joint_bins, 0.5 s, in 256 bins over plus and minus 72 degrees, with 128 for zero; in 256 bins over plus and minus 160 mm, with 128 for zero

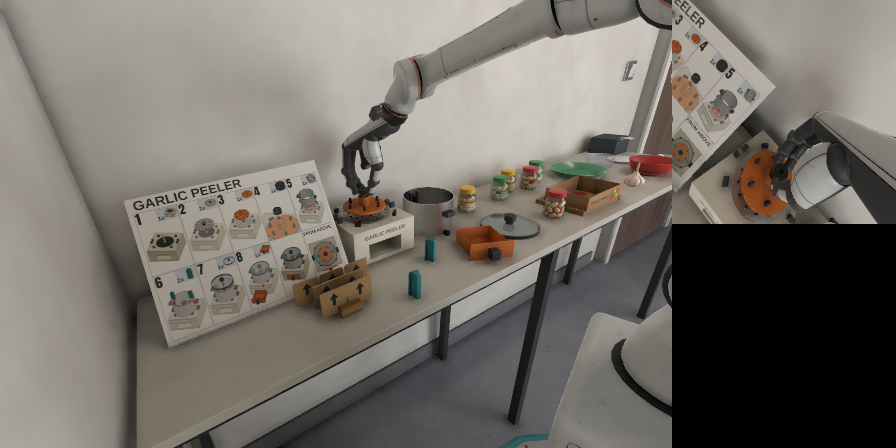R joints 9 13 95 -2 41 -24, 709 -59 176, 0 1 -100, 100 -2 0, 19, tips 21 46 176, 34 87 178, 8 87 177, -14 58 82, -31 58 74. Torso joints 401. Base. Camera 172 574 463, 65 -63 -42, -72 -69 -8

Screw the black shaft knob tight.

115 129 127 68 141 218 8 128 128 128 128 128 128 128 128 128 127 129 127 128 129 127 128 128 128 128
